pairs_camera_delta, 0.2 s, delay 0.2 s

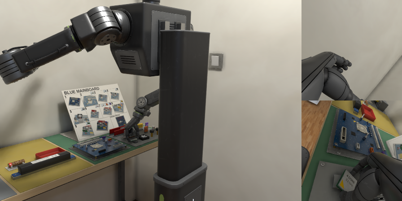R -97 210 1473, 16 98 13, -93 19 -31, 22, tips 13 16 105, 13 64 105, 5 37 55, -8 34 49, -17 33 45. L -446 -255 1290, 74 -29 61, 67 42 -61, 81, tips 13 10 103, 18 -89 104, 3 -89 105, -11 -90 102, -24 -88 86. Base. Camera 1330, 2 -98 -21

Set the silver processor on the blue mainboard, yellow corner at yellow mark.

R: position x=+1 y=-16 z=-4 grip=-17 thumb thumb_x=+1 thumb_y=+10 thumb_z=-2 index index_x=+1 index_y=-11 index_z=-2 middle middle_x=+0 middle_y=+1 middle_z=-2 ring ring_x=-1 ring_y=+1 ring_z=-1 little little_x=+0 little_y=+1 little_z=-1 | L: position x=+0 y=+0 z=+0 | base forward=+0 left=+0 turn_left=+0.0
